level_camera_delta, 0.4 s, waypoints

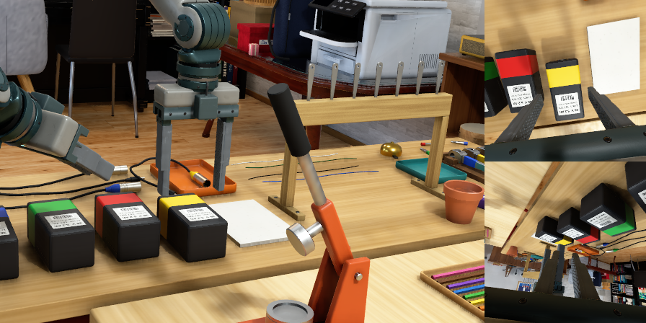R -183 352 1022, 43 56 71, -86 0 52, 24. L -52 421 1171, 0 100 0, 89 0 46, 88. Camera 1286, 2 31 95, 100 -8 0

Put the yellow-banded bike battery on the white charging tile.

R500500500 L500571498500501500500
